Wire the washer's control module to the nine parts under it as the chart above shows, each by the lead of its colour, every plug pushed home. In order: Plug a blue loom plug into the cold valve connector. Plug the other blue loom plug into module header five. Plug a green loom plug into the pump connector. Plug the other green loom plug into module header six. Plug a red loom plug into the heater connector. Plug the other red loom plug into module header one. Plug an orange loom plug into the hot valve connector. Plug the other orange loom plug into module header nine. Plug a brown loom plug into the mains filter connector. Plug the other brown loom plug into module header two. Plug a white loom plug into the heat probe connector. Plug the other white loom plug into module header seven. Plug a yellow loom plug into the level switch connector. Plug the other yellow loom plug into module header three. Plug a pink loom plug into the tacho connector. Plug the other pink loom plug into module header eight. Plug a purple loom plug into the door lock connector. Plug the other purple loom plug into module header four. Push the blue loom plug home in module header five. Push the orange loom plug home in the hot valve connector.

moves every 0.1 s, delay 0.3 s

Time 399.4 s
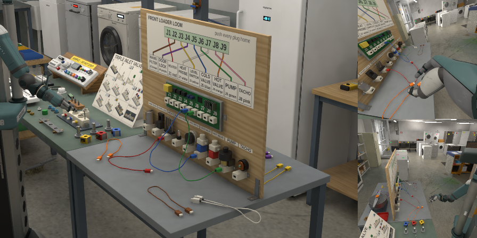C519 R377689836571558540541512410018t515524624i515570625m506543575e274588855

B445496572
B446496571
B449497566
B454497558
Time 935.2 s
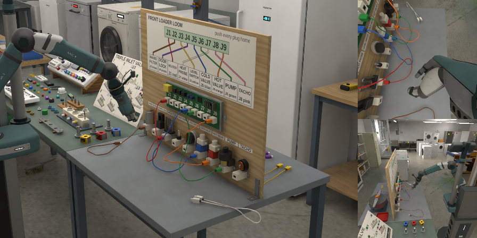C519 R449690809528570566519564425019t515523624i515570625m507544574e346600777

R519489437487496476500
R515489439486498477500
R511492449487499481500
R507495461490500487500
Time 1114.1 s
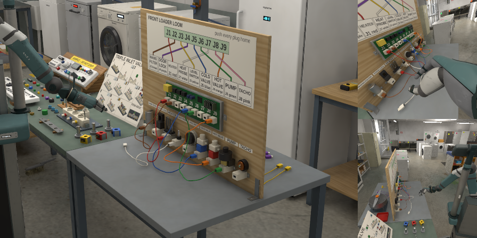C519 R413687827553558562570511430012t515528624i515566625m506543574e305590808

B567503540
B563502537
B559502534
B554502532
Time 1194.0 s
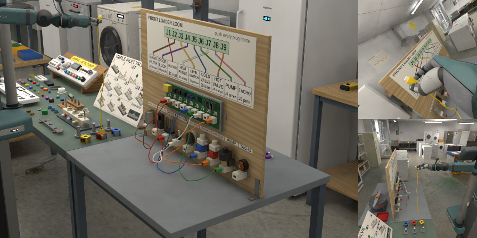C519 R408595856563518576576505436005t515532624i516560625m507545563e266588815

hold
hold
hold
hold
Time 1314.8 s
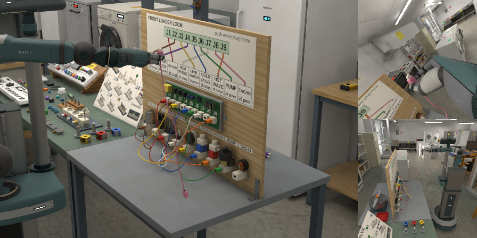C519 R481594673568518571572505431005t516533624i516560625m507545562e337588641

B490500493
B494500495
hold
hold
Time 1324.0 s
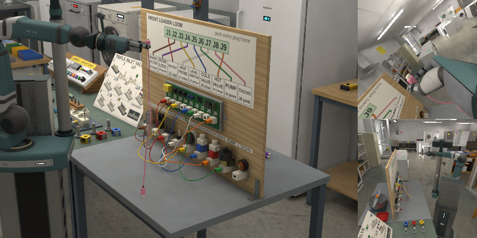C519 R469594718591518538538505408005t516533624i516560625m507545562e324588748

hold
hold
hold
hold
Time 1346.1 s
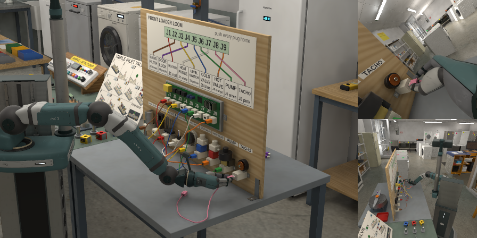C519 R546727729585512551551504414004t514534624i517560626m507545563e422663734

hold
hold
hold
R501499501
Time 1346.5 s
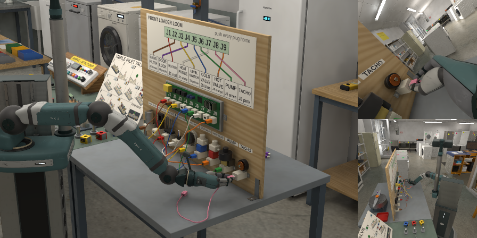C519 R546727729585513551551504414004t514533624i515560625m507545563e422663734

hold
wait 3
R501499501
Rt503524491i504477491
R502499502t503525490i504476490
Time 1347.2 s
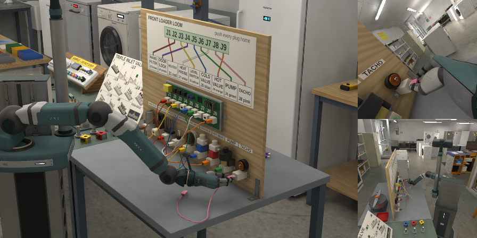C519 R546727729585513551551504414004t514533624i515560625m507545563e422663734

R502499501
R502499501501500500500t504525490
R503499502
R501500501t504512495i498490495
hold
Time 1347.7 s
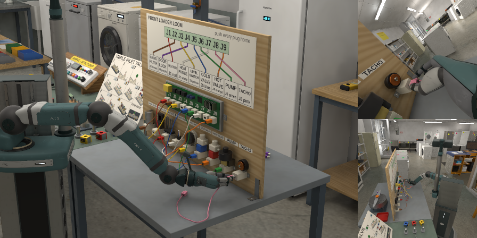C519 R546727729585513551551505414003t514534624i522559626m507545563e422663735

Rt504491506i495508505m499498512
Rt504492506
Rt504494504i496505503
R497500498t505485502i498511501
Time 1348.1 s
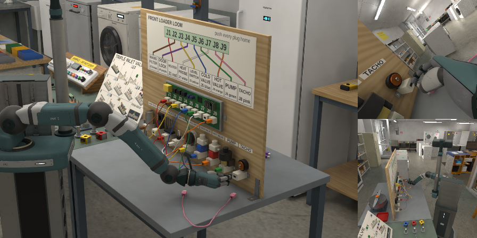C519 R547727730585512551551505414000t511549619i521546621m507545563e423663735

R488500492500501500500t503482500i498517500
R482499488500502500500
R488499492
hold
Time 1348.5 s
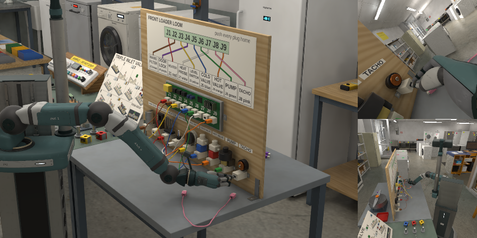C519 R547727729585512551551505414000t514540624i517554626m506543574e422663735

hold
hold
R499499500
hold
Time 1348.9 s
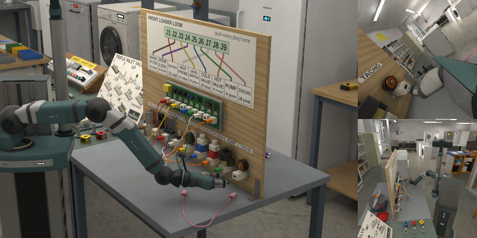C519 R542727726586512549549505413017t515525624i515569626m506543575e422659733

R492499495500501500500
R480499487499502501500
R467495483497503503500
R459491483495503505500
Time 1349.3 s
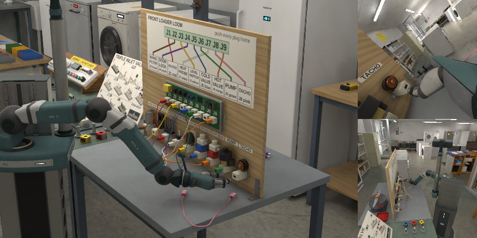C519 R542727726586512549549505413018t515524624i515570626m506543575e422659733

R455488483494502507500
R454487484493502508500
R453487484493502508500
R454488485494502508500
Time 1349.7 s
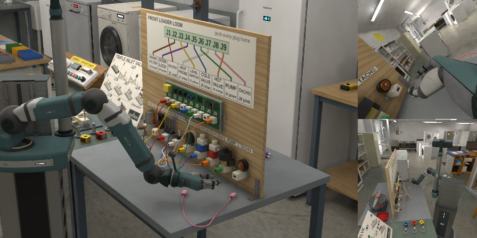C519 R531726721587516546546504411018t515524624i515570626m506543575e418647730

R460490486495502508500
R467491489495502506500
R479494493497501504500
hold
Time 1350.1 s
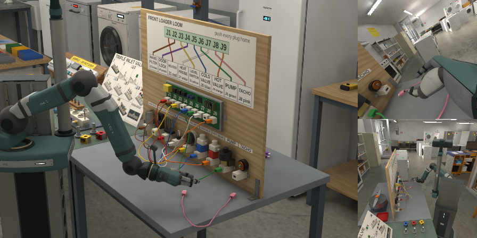C519 R511721713586531541543501410018t515524624i515570626m506543575e410629727

hold
hold
hold
B501500501
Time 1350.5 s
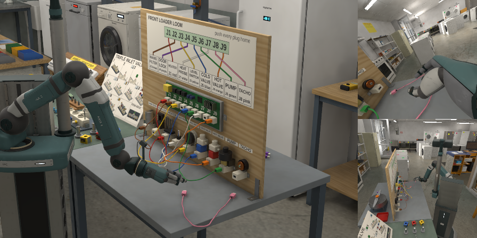C519 R499718709584539537541499409018t515524624i515570626m506543575e405622726

B506500505
B515500512
B524500519
B533501526
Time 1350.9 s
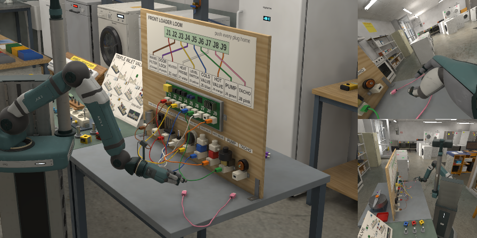C519 R499718709584539537541499409018t515524624i515570626m506543575e405622726

R500500500 B541501533
B549502538
B555502543
B561502548
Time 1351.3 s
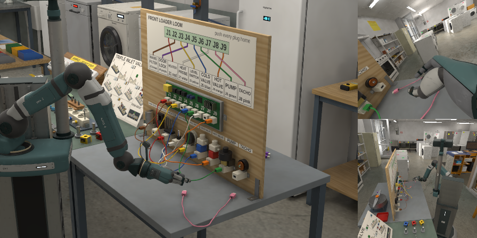C519 R503718709581539543547499412018t515524624i515570626m506543575e407622720

B564503551
B566503555
R500500502 B568503555
B569504555
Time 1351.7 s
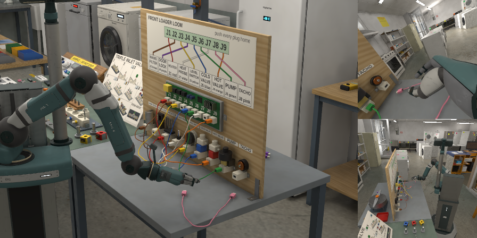C519 R510718708576539552557499418018t515524624i515570626m506543575e415622706

B568504556
B566504553
R500500500 B563503549
B558503545
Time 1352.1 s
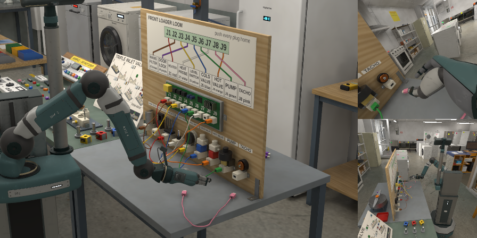C519 R522718709564539566572499431018t515524624i515570626m506543575e427622691

B552502542
B545502536
B537502530
B529501523
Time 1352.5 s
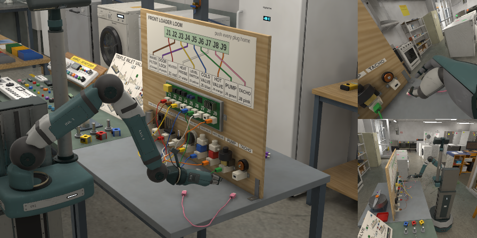C519 R530718710555539574581499441018t515524624i515570626m506543575e440622678

R499500500 B521501515
R500500499 B511501508
hold
hold
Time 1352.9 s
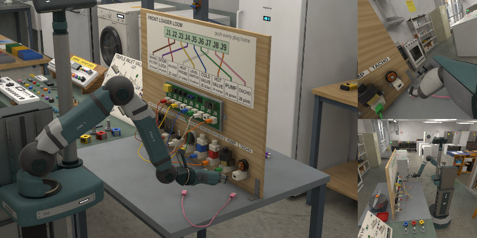C519 R536718712547539579586499449018t515524624i515570626m506543575e449622672

hold
hold
hold
hold
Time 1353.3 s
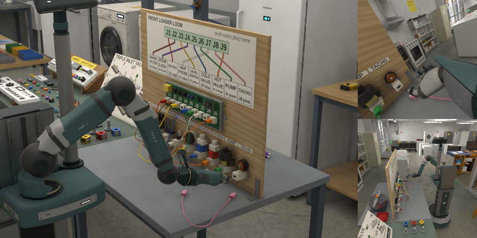C519 R537718712547539579586499450018t515524624i515570626m506543575e451622670

hold
hold
R497508496499500500500 B500500500
R495517491498501500500
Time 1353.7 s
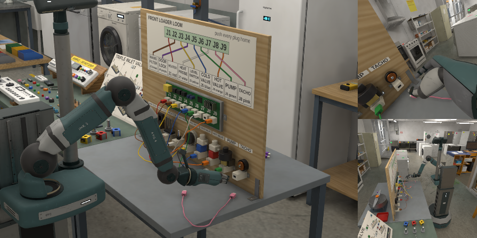C519 R537718712546539579587499450018t515524624i515570626m506543575e451622670

R494524488498501501500
R493527486498501501500
R493525487497501501500
R494519490
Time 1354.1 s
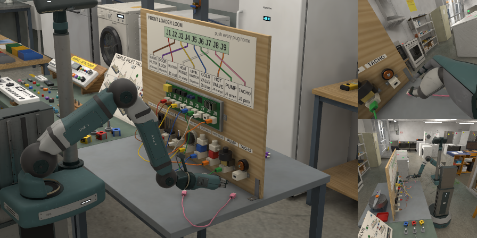C519 R535723710547541578586499449018t515524624i515570626m506543575e452624670

R496510495
R499503498
hold
hold
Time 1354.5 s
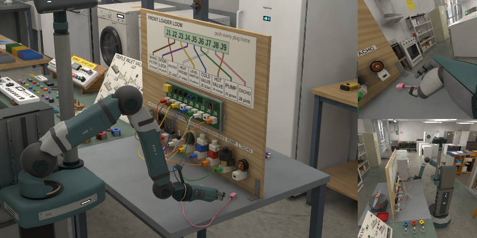C519 R533733705547544577586498448018t515524624i515570626m506543575e456629670

R511499510
R522499520501498501500
R529500527502498502500
R530502529503498501500
R522515523
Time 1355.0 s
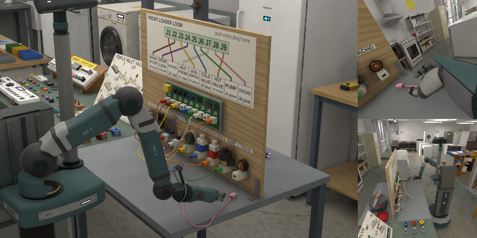C519 R534733706547544577586498449018t515524624i515570626m506543575e457631670

R513528515500499500500
R507526510500499501500
R504516507
R502507503
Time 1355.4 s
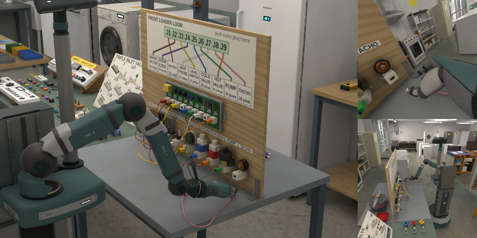C519 R546736718544542579587501451018t515524624i515570626m506543575e459638674

hold
hold
hold
R500499500
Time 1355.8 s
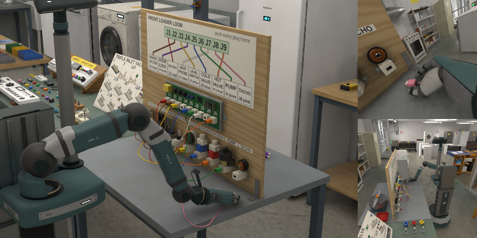C519 R548744721543542580588502452018t515524624i515570626m506543575e461646677

R500498501
hold
hold
hold
Rt501505500i500494500
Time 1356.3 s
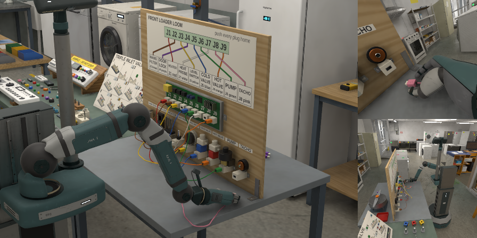C519 R548744722543542580588502452018t515524624i515570626m506543575e461646677

hold
Rt500504500i500494500
Rt500503501i500494500
Rt499503500i500494500
Rt500504500i501494500
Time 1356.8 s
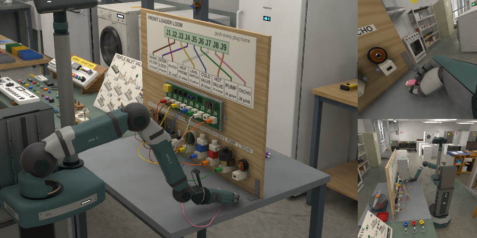C519 R548744722543542580588502452011t515528624i516565626m506543575e461646677

Rt500505500i501493500
Rt500504499i500496498m500500499
Rt501507498i501492497m500500497
Rt501511496i502489495
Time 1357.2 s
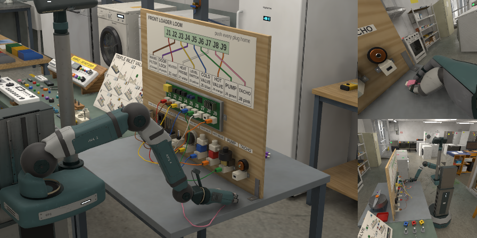C519 R548744722543542580588502452007t515530625i516560626m506543575e461646677

Rm500500497
Rt501512497m500500497
Rm500500497
Rm500500497
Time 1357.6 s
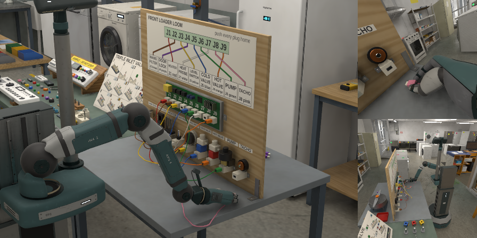C519 R548744722543542580588502452005t515530624i516558625m506543572e461646677

hold
Rt501509498i501491498m500500497
Rt501508498i501492498m500500497
Rt501507498i501493498
R500501500t501506498m500501498
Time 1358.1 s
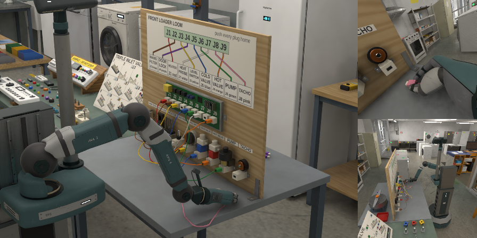C519 R548744722543542580588502452005t515531624i516559625m506544569e461646677

Ri500494498
Rt501506499m500501500
Ri500495499m500500501
Rt500505499m500499502
